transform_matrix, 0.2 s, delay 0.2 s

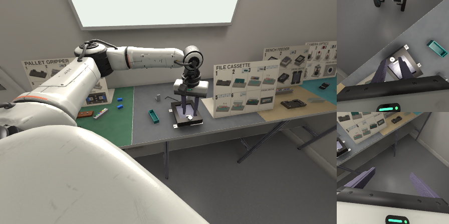R 327 -328 323, 56 4 -83, 0 -100 -5, 128. L 512 196 118, 9 -7 -99, -31 95 -9, 40. Base. Head 36 45. Camera 136 48 510, 57 42 -71, 59 -80 0
right matrix: 0.832 0.002 0.555 0.327 -0.027 -0.999 0.044 -0.328 0.554 -0.052 -0.831 0.323; gripper: 0.128
left matrix: -0.948 -0.306 0.086 0.512 -0.312 0.948 -0.069 0.196 -0.060 -0.092 -0.994 0.118; gripper: 0.040
base: 0.000 0.000 0.000
head: 0.636 0.785

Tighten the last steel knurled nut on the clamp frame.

right matrix: 0.832 0.001 0.555 0.326 -0.028 -0.999 0.043 -0.328 0.555 -0.051 -0.831 0.324
left matrix: -0.453 -0.861 0.232 0.490 -0.887 0.409 -0.213 0.205 0.088 -0.302 -0.949 0.148; gripper: 0.070
head: 0.634 0.784
